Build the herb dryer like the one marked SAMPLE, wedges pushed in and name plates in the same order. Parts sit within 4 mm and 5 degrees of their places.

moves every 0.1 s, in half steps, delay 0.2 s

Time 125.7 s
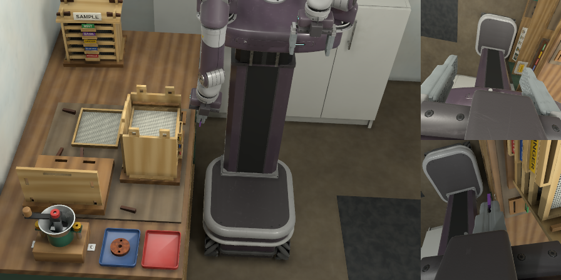C546 R506828586484596522402483503003e516705588 L584765596500600500400500503094e611669646

R467458451504500517500
R457482465503500511500
R452500478501500506500
R456510487499500504500
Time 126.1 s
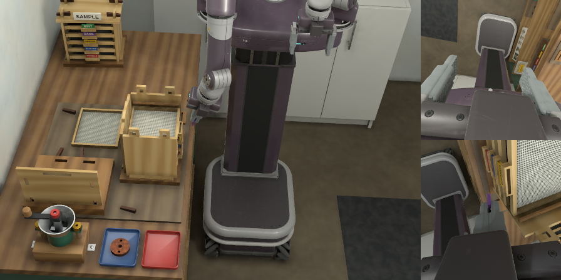C546 R499819576472593525404470502003e516702588 L584765596500600500400500503094e611669646

R465510493
R480506497
hold
hold
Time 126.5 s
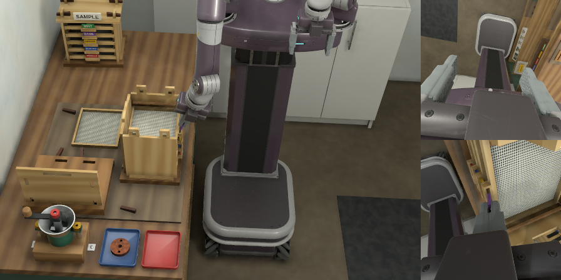C546 R492821573471592525405469502003e511705587 L584765596500600500400500503094e611669646

hold
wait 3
R499498504
hold
hold
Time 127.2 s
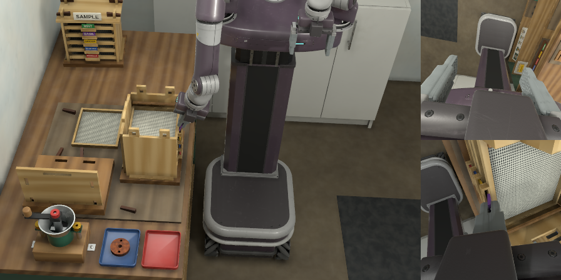C546 R492821573470592525405469502003e511705587 L584765596500600500400500503094e611669646

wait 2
R502498500500502500500
R502500500
R502506500
R502508500
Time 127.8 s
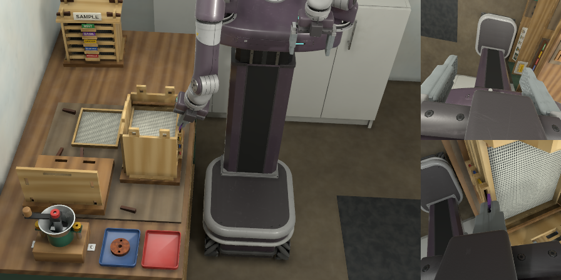C546 R492821573471592525405469503003e511705587 L584765596500600500400500503094e611669646

R502506499
R502502499499500498500
R502500499499500494500
R502500500499500487500
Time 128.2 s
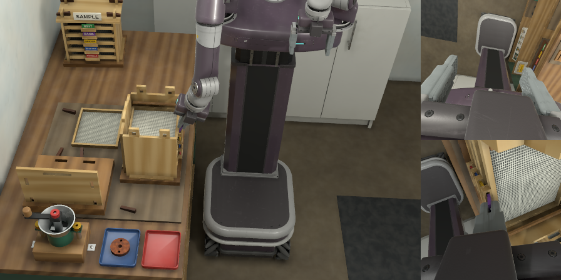C546 R492823573471592525405469503003e511706586 L584765596500600500400500503094e611669646

R500502502495498478500
R495502503492498473500
R495502503492500473500
R495502505494500476500
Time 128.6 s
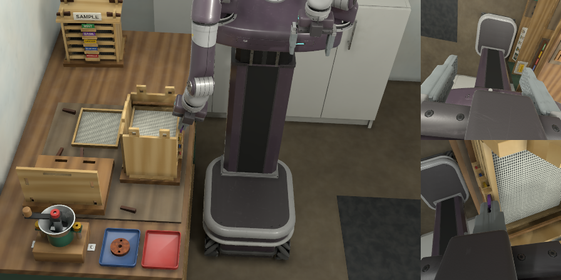C546 R492823573482596523402481503003e506705587 L584765596500600500400500503094e611669646

R495504503494500476500
R497506503494500482500
R499506504
R501504504
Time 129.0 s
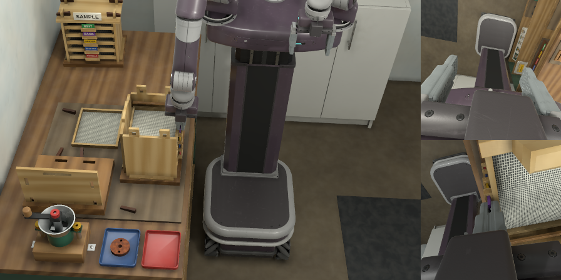C546 R491824573499598518400499503003e498704589 L584765596500600500400500503094e611669646

R501502502500500502515
hold
R501498502
hold
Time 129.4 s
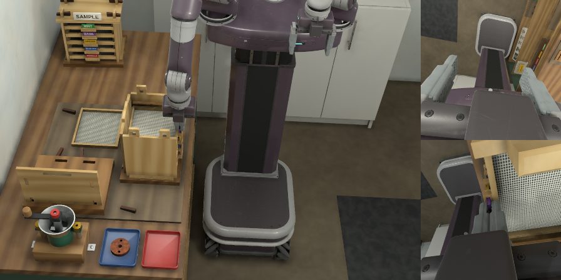C546 R491825573500599517400500503018e498705588 L584765596500600500400500503094e611669646

hold
hold
R503478503
R505452503500500500516
R502420507498500500500
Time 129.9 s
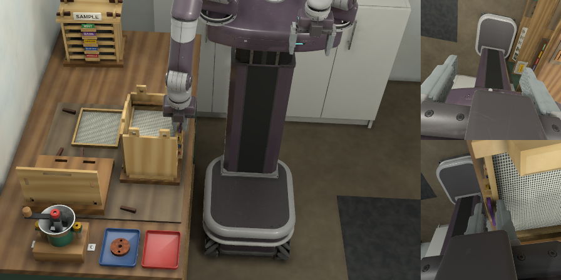C546 R491825573500598517400500503018e499703589 L584765596500600500400500503094e611669646

R495402513496500499500
R477406525494500499500
R458424539494500499500
R429454555494500501500
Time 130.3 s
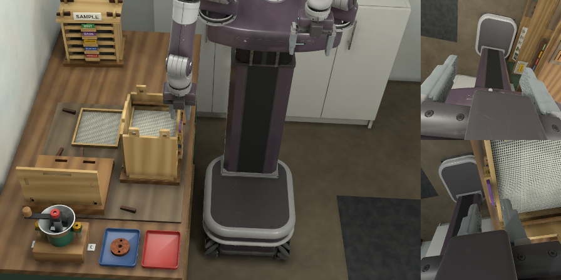C546 R490808575500599515400500503034e500689600 L584765596500600500400500503094e611669646

R407480570494500501500
R392496581492500500500
R387498586491500502500
R386500588491500502500
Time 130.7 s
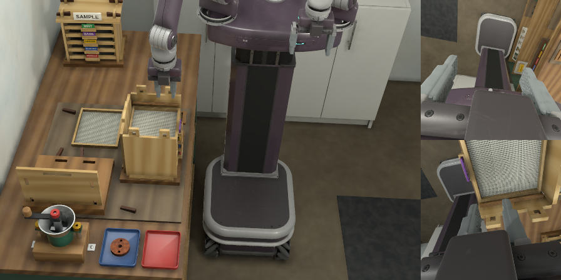C546 R474800587501600509400501503034e491683613 L584765596500600500400500503094e610669646

R391504585491498502500
R404526574493500502500
R421552561497500503500
R444588544499500504500
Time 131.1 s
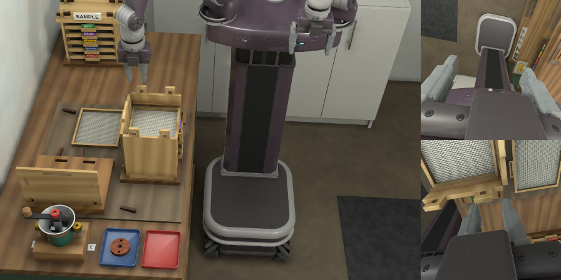C546 R451801604502600501400502502034e477685624 L584765596500600500400500503094e611669646

R464618530
R476634523
R481636520
R483626519
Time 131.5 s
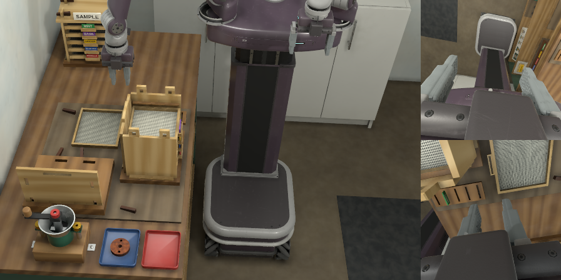C546 R440821612502600500400502503034e461703623 L584765596500600500400500503094e611669646

R486610515
R491582512
R494554509
R497526505
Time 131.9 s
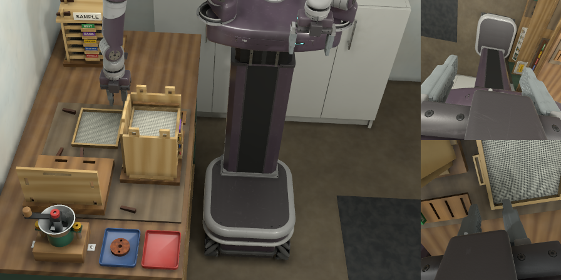C546 R436847615501600501400501503034e451723622 L584765596500600500400500503094e611669646

hold
hold
hold
hold
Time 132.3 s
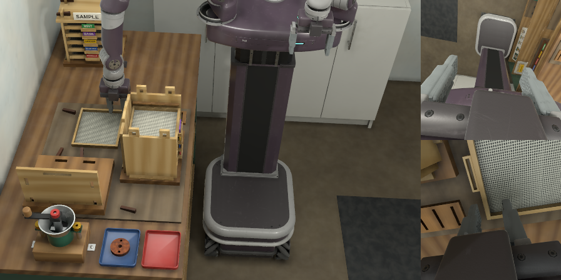C546 R435852616501600500400501503034e450727622 L584765596500600500400500503094e611669646

hold
R502498499
hold
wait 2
R504512501 Le502512507
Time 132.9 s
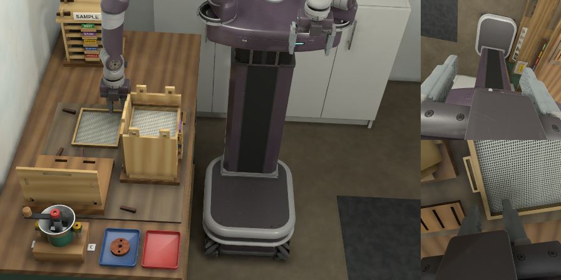C546 R436852616500600500400500503034e450727622 L584765596500600500400500503094e611669646

R504526501
R504532501
R500530500
R498530500
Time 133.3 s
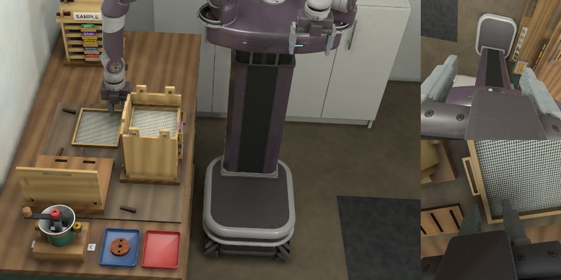C546 R436856616501600500400501503034e450731622 L584765596500600500400500503094e611671647

R496524501
R489512502
R483498502
R487484501
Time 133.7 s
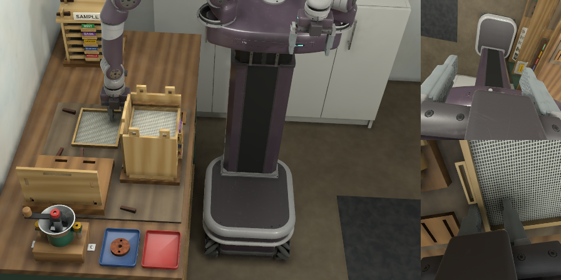C546 R434862616501600500400501503034e449736622 L584765596500600500400500503094e611671647

R492472498
R500464492499500498500
R504462483499500494500
R511470464499500485500
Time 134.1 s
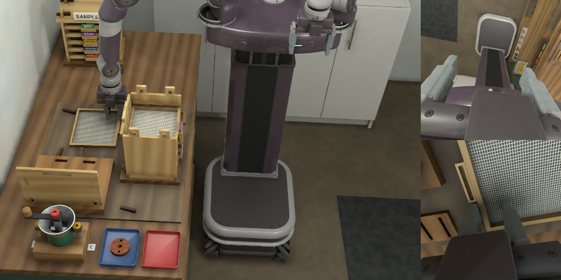C546 R432857615501600500400501503034e449732622 L584765596500600500400500503094e611671647

R515482448499500479500
R513490448499500479500
R510494459500500484500
R508496477498500489500
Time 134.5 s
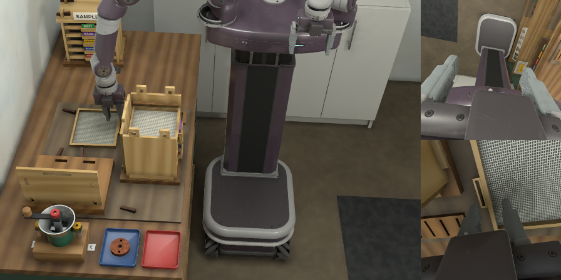C546 R434853606513599500401513503034e450731618 L584765596500600500400500503094e611671647

hold
hold
hold
R508514502500498502500
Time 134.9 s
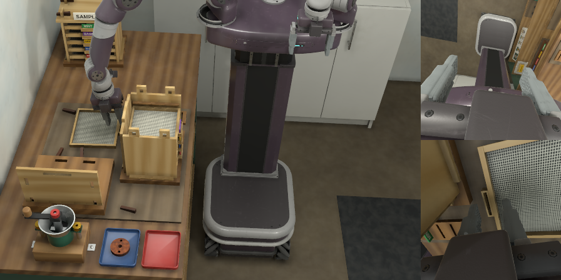C546 R435852603518598500402518503034e450732617 L584765596500600500400500503094e611671647

R512530503500496502500
R512534503500496500500
R508530502
R506524501500498502500
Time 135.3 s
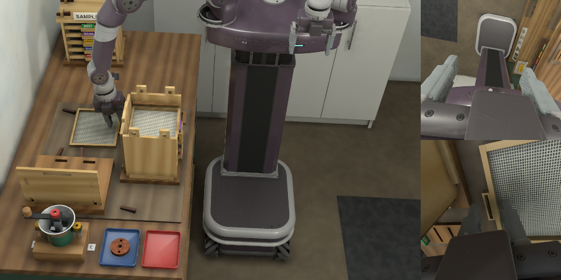C546 R437857604518598500402518501034e450737616 L584765596500600500400500503094e611671647

R506520501
R506510501
R503502503
R503502503500500498466
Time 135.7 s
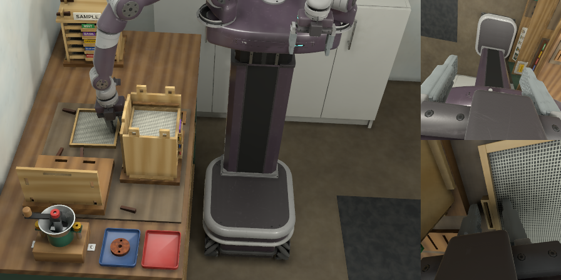C546 R437862604517599500401517500034e450740615 L584765596500600500400500503094e611671647

hold
hold
R504502501
hold
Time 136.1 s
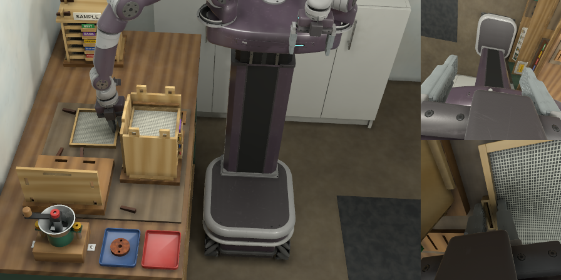C546 R437862604517599500401517500020e450740616 L584765596500600500400500503094e611671647

hold
R502480500500500500500
R501456502
R501438502500500502500
R503428505
R500408508501500504500
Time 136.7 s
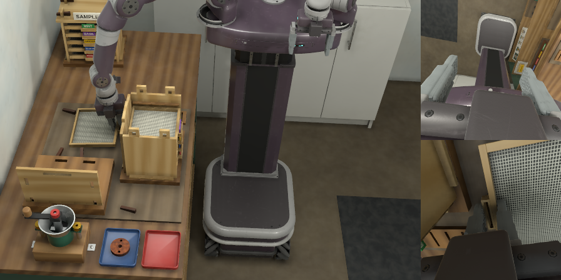C546 R437856604517599500401517500020e451733616 L584765596500600500400500503094e611671647

R499388514501502504500
R498372518501502506500
R497362520500502508500
R499360520500502508500
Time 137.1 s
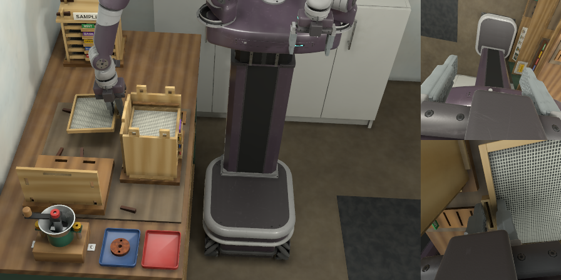C546 R437836606513599500401513501020e456713620 L584765596500600500400500503094e611671647

R502364519501502506500
R508384510503502505500
R517410496501502504500
R542444471
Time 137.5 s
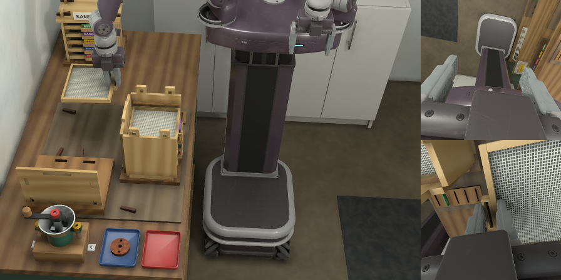C546 R437808610507600499400507502020e469691627 L584765596500600500400500503094e611671647

R565470446
R589488423502498500500
R604494412500498500500
R614498412
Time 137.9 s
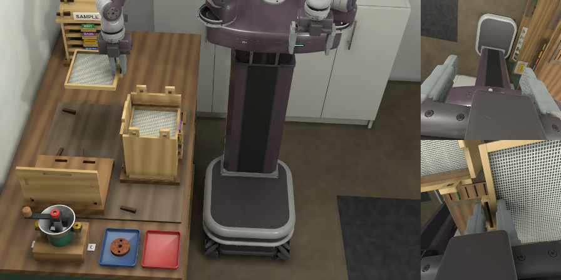C546 R446798602505600500400505503020e480685624 L584765596500600500400500503094e611671647

R620498422
R629498436
R634498448
R639498462
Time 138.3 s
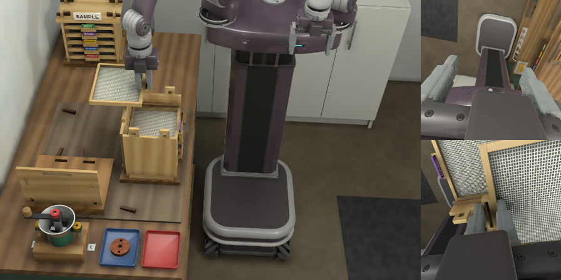C546 R470798585504600500400504502020e493683616 L584765596500600500400500503094e611671647

R642498473
R643500477
R641500479
R637500480500502498500
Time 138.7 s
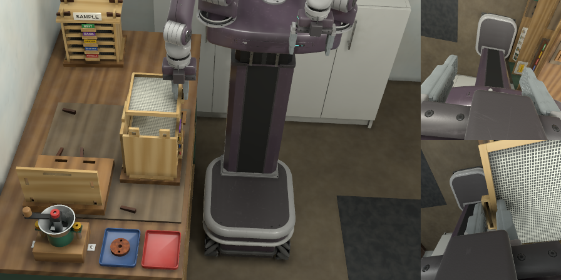C546 R499798577504600500400504502020e508682612 L584765596500600500400500503094e611671647

R628502482
R600518485
R571540488
R534568494
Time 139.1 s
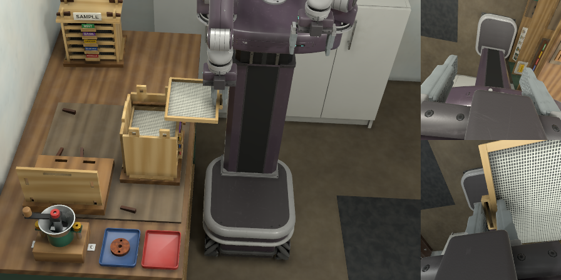C546 R526799573503600500400503503020e522683608 L584765596500600500400500503094e611671647

R509582498
R498572500
R496550501
R497526503
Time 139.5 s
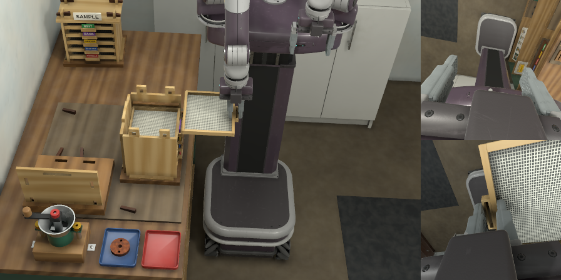C546 R532813572505600501400505503020e525693598 L584765596500600500400500503094e611671647

hold
hold
hold
hold
